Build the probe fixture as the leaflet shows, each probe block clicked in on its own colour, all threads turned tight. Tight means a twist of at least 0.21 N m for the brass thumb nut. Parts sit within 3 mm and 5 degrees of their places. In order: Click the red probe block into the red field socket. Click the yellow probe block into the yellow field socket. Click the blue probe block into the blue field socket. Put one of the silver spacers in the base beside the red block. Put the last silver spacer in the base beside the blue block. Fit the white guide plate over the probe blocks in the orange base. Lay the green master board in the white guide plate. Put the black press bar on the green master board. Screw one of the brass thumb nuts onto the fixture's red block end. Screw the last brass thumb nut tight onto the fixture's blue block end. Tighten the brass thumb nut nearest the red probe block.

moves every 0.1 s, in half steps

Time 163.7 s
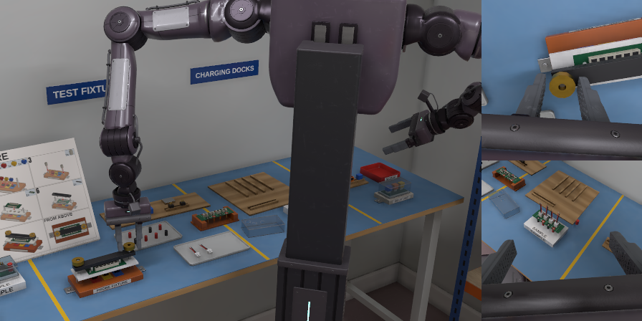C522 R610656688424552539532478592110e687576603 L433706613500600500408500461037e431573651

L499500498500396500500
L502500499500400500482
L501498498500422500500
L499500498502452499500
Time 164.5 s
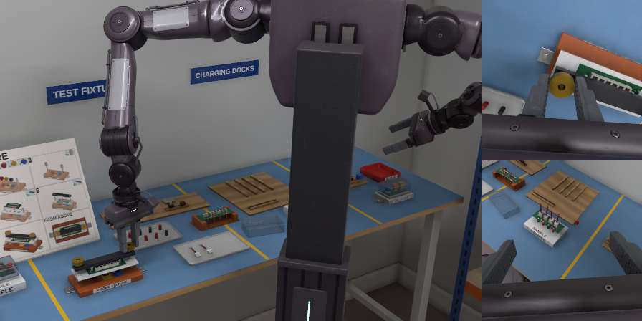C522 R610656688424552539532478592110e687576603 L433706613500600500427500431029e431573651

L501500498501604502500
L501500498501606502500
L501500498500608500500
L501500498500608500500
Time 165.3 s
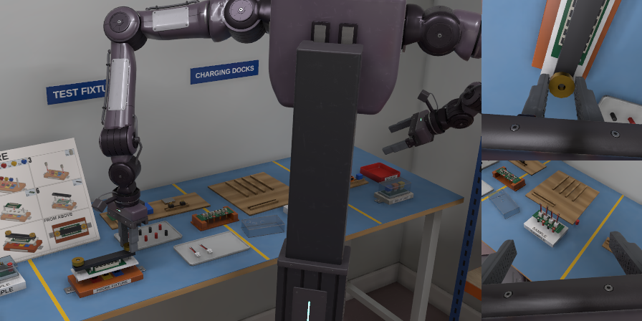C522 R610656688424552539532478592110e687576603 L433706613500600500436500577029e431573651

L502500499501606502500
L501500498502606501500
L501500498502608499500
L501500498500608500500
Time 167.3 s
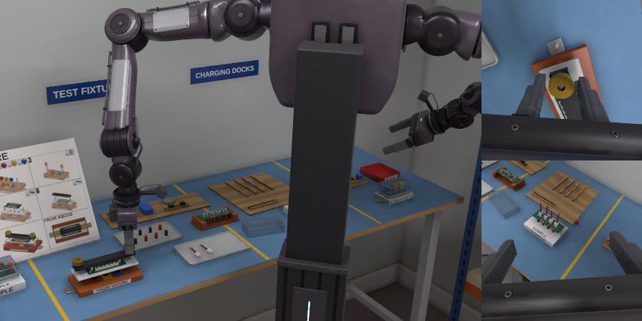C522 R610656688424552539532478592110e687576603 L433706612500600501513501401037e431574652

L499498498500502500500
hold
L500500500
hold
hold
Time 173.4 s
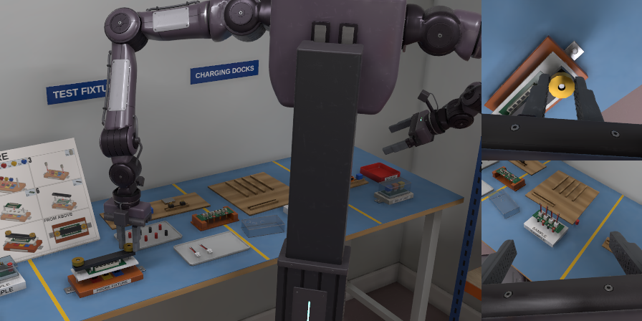C522 R610656688424552539532478592110e687576603 L433707613500600500592500460028e431573652

L501500498500606500500
L501500498500606500500
L501500498500604500510
L499500498500588500508e502504508
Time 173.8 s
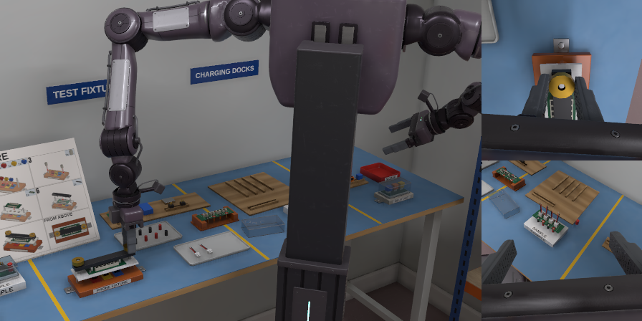C522 R610656688424552539532478592110e687576603 L433707613500600500537500407028e431574652

L499500498500568500500
L499500498500538500500
L499500498500512500500
hold
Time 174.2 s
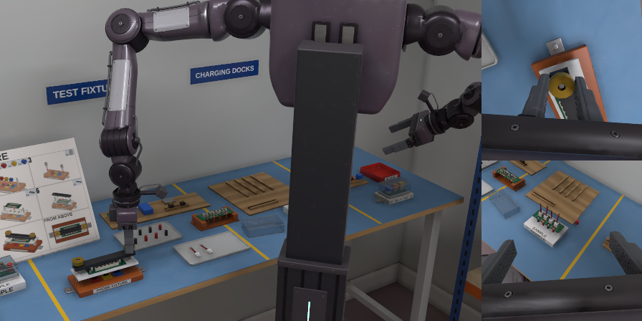C522 R610656688424552539532478592110e687576603 L433707613500600500513500401031e432574653

hold
hold
hold
L501500498502472499500
L501500498502442499500
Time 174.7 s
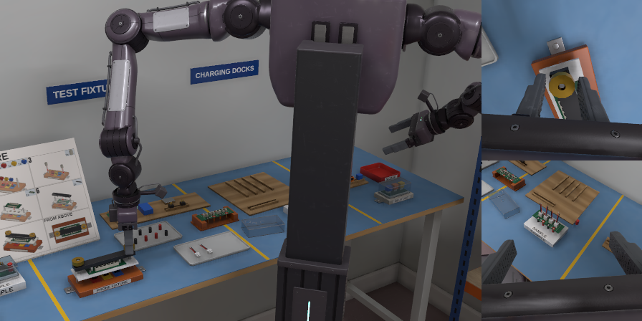C522 R610656688424552539532478592110e687576603 L433707612500600500522500402036e432574653

L501498498500420500500
L500498500500404500500
L499500498500396500500
L500500500500394500500
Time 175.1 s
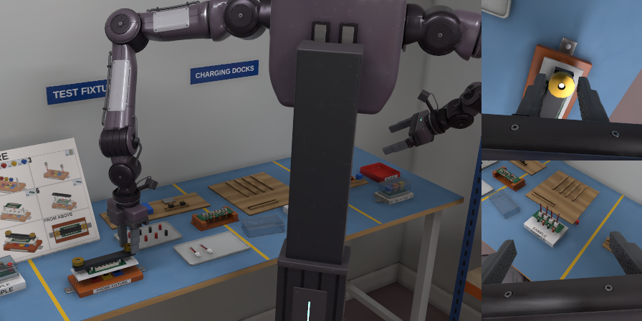C522 R610656688424552539532478592110e687576603 L433707613500600501580500440036e432574653

L501500498500394500500
L501498498500394500500
L501500498500396500500
L499500498500396500500
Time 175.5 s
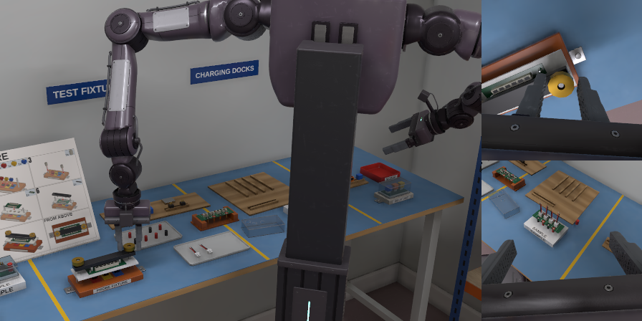C522 R610656688424552539532478592110e687576603 L433707612500600500599500516036e431574652

L500500500500394500500
L499498498500394500500
L501498498500394500500
L501500498500394500500
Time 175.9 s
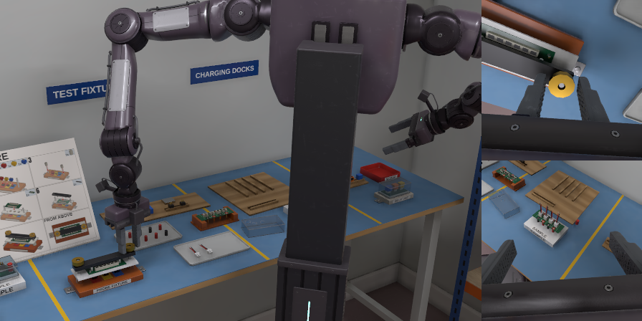C522 R610656688424552539532478592110e687576603 L433707613500600500556500583036e431574652

L499500498500396500500
L499500498500396500500
L499498498500394500500
L501498498500394500500
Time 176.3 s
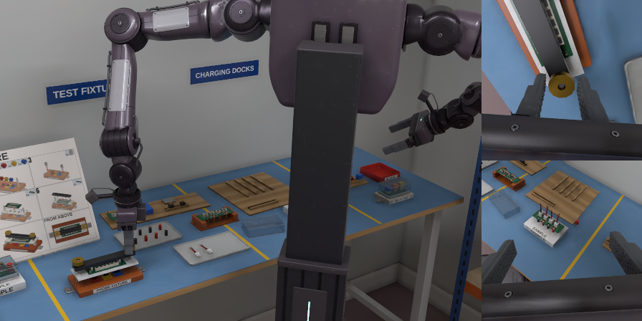C522 R610656688424552539532478592110e687576603 L433707613500600500479500598036e431573652

L501500498502396499500
L500500500502396499500
L499500498500394500500
L501500498499394498500
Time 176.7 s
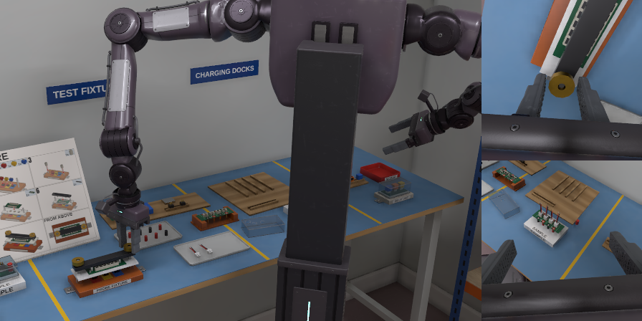C522 R610656688424552539532478592110e687576603 L433707613500600501415499552036e431573651

L501498498499394498500
L499498498500396500500
L500500500500396500500
L501500498500394500500
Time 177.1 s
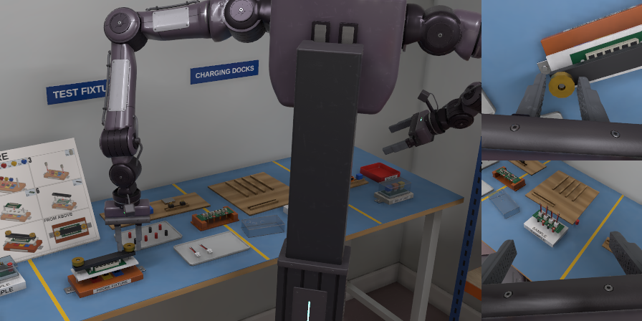C522 R610656688424552539532478592110e687576603 L433707613500600500403500475036e431573651

L501500498500394500500
L501500498500400500483
L499498498500422500500
L500498500502452499500
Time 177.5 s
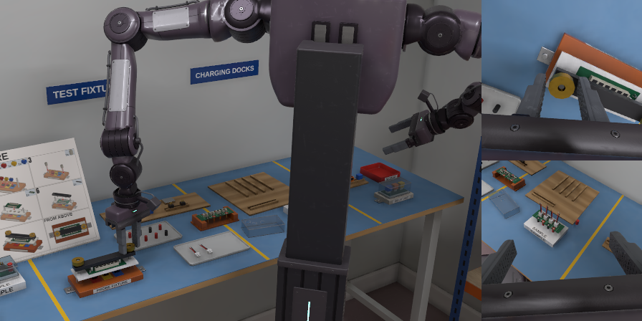C522 R610656688424552539532478592110e687576603 L433707612500600500444500417036e431573651

L500500500502490499500
L499500498500524500500
L499500498500562500500
L501500498500592500500
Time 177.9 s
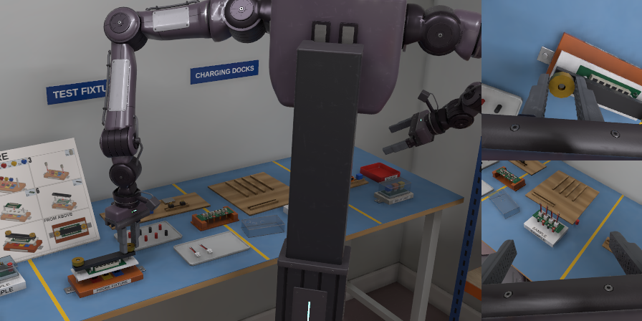C522 R610656688424552539532478592110e687576603 L433707613500600500431500427029e431573651

L501500498500604500500
L501500498500606500500
L502500499500606500500
L502500499500606500500
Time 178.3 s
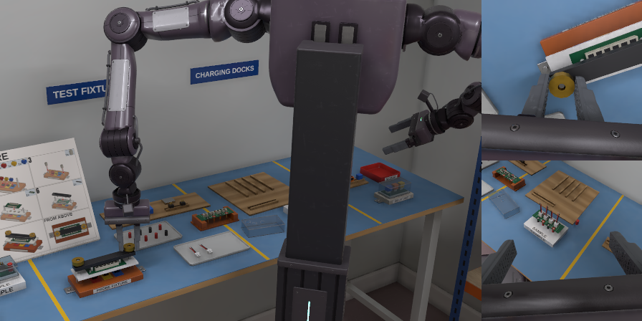C522 R610656688424552539532478592110e687576603 L433707612500600500400500499029e431573651

L502500499500606500500
L502500499500606500500
L502500499501606502500
L502500499501608502500
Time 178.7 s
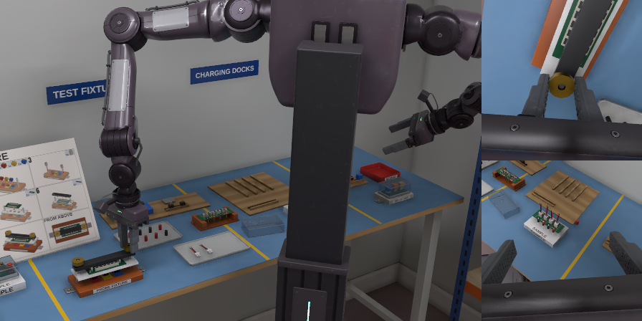C522 R610656688424552539532478592110e687576603 L433707613500600500431500572029e431573651

L502500499500606500500e502504506
L501500498502606499500
L501500498502606499500
L501500498500608500500
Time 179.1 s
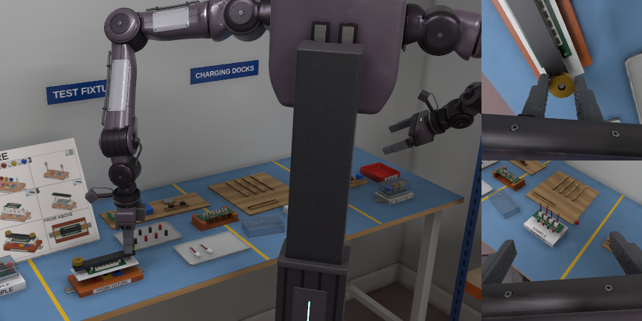C522 R610656688424552539532478592110e687576603 L433707613500600500505500600029e431574652

L501500498501608502500
L501500498502606501500
L501500498500606500500
L501500498500606500500
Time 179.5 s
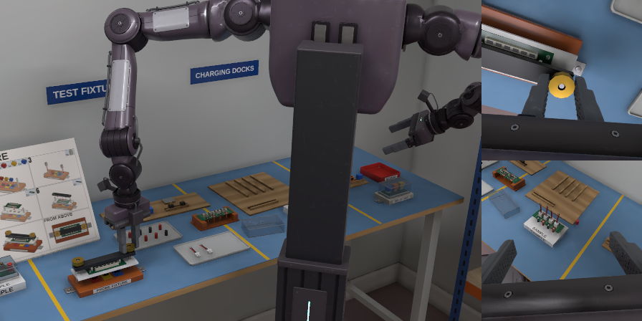C522 R610656688424552539532478592110e687576603 L433707613500600500576500565029e431574652

L501500498500606500500
L501500498500608500500
L501500498500608500500
L501500498500606500500
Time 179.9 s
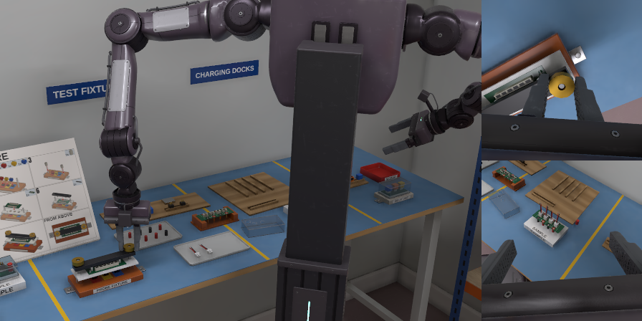C522 R610656688424552539532478592110e687576603 L433707613500600500599500489029e431574652

L501500498500606500500
L501500498500606500500
L501500498500606500500
L501500498501604502510
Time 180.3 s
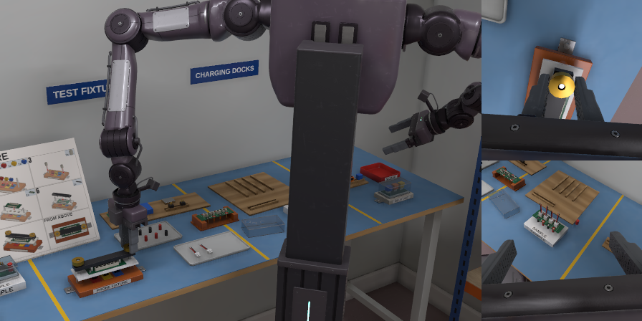C522 R610656688424552539532478592110e687576603 L433707613500600500560500420029e431574652

L501500498501590502508
L501500498500568500500
L499500498500538500500
hold
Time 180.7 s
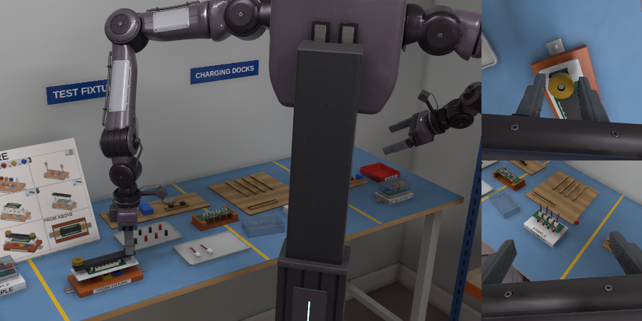C522 R610656688424552539532478592110e687576603 L433707612500600500513500401037e432574652

L499500498502502499500
hold
hold
hold
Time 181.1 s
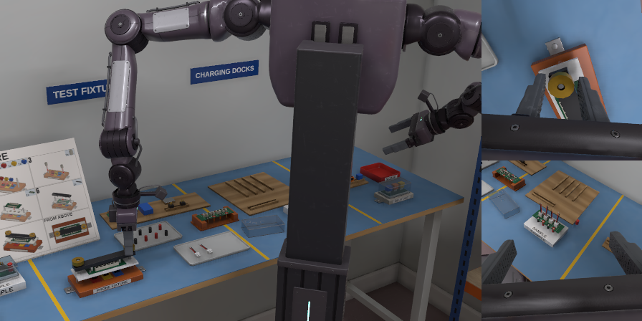C522 R610656688424552539532478592110e687576603 L433707612500600501511501401037e432574652

L500498500500472500500
L500498500500442500500
L501500498500418500500
L501500498500404500500
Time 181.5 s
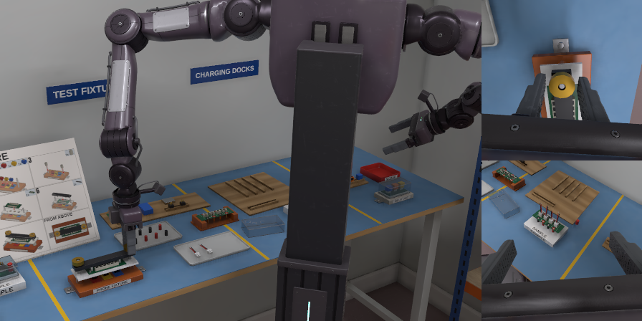C522 R610656688424552539532478592110e687576603 L433707613500600501549500413037e431574652

L499500498500398500500
L499500498500396500500
L501498498500396500500
L501498498500394500500
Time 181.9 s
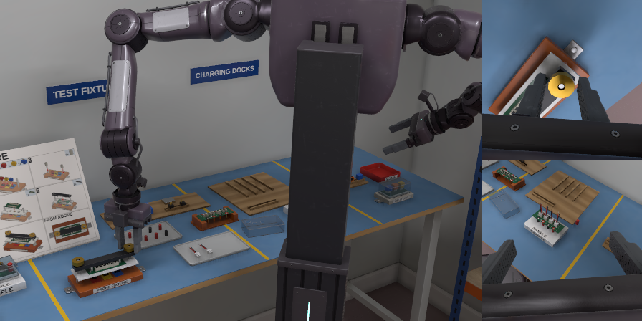C522 R610656688424552539532478592110e687576603 L433707613500600500596500473037e431574652

L499500498500394500500
L499500498500396500500
L501500498500396500500
L500498500502396499500
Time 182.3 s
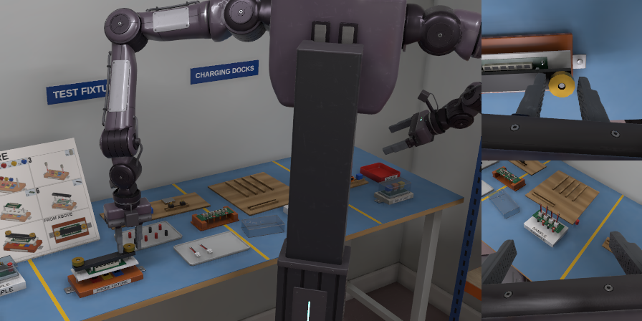C522 R610656688424552539532478592110e687576603 L433707612500600500586500551037e431574652

L500498500502396499500
L501500498499396498500e502504506
L501500498499396498500
L500500500500396500500
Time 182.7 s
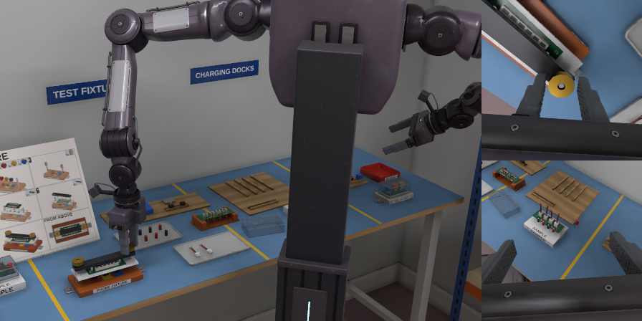C522 R610656688424552539532478592110e687576603 L433707613501600501524499597037e431574652

L499498496498396501500
L502500499500396500500
L501500498500396500500
L499500498500396500500
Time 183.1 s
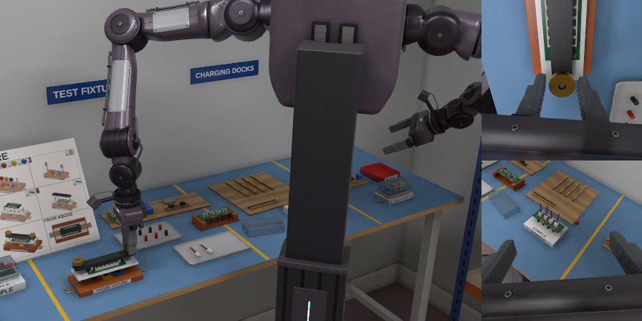C522 R610656688424552539532478592110e687576603 L433707613500600500447500585037e431574652

L499498498500396500500
L499498498500396500500
L501500498500396500500
L501500498500396500500
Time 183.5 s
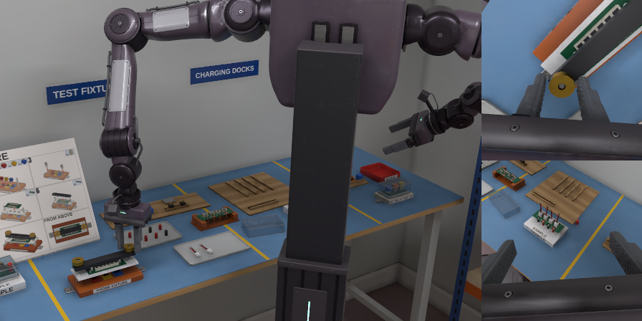C522 R610656688424552539532478592110e687576603 L433707613500600500402500521037e431574652

L501500498500396500500
L500500500502402499482
L499498498502424499500
L499498498500452500500
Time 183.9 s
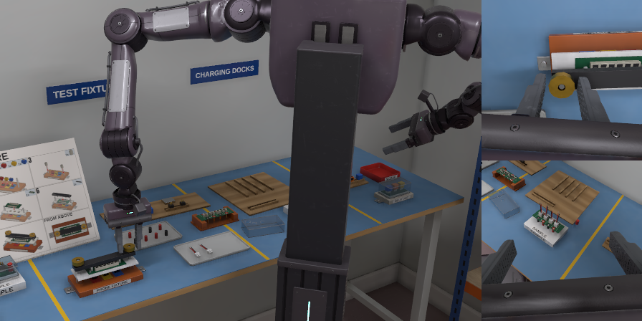C522 R610656688424552539532478592110e687576603 L433707612500600501412500452037e431574651

L502500499500490500500
L500500500500524500500
L500500500500556500500
L500500500500582500500
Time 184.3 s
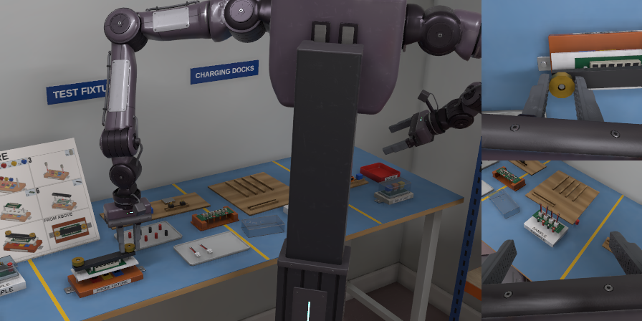C522 R610656688424552539532478592110e687576603 L433707612500600500406500465028e431573651

L500500500500592500500
L502500499500592500500
L502500499500594500500
L502500499500594500500
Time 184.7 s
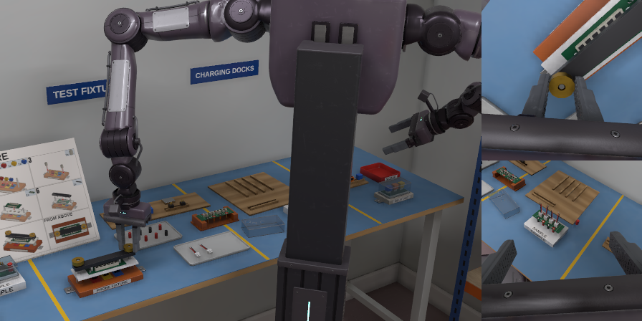C522 R610656688424552539532478592110e687576603 L433707612500600500406500535028e431573651

L502500499500592500500
L502500499500592500500
L502500499500594500500
L502500499500594500500
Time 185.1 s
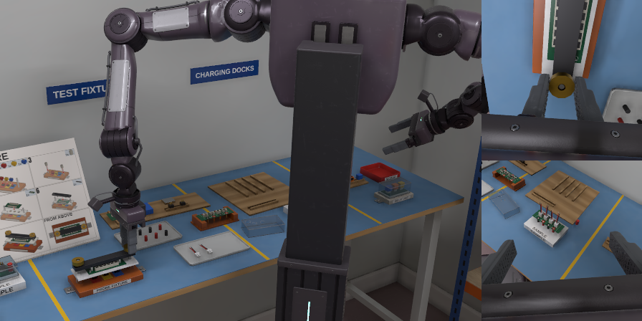C522 R610656688424552539532478592110e687576603 L433707612500600500452500588028e431574652

L502500499500594500500
L502500499500594500500
L501500498502594499500
L501500498502592499500
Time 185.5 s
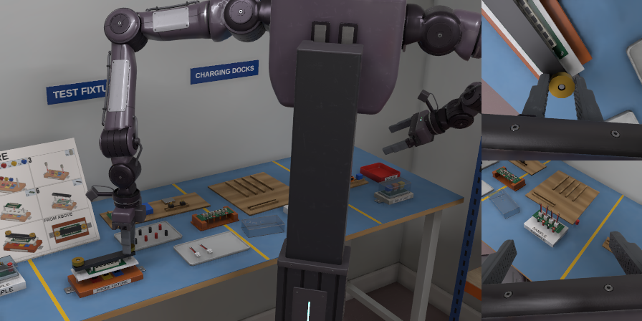C522 R610656688424552539532478592110e687576603 L433707613500600500521500598028e431574652

L501500498502582499500
L501500498500570500500
L499500498501542502500
hold
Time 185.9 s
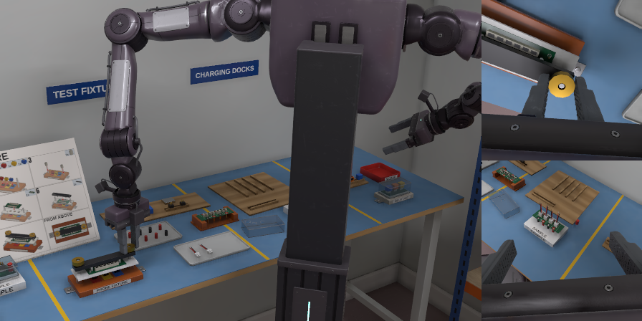C522 R610656688424552539532478592110e687576603 L433707613500600500564500577028e431574652

hold
L501500498500528500500
L501500498500556500500
L501500498500566500500
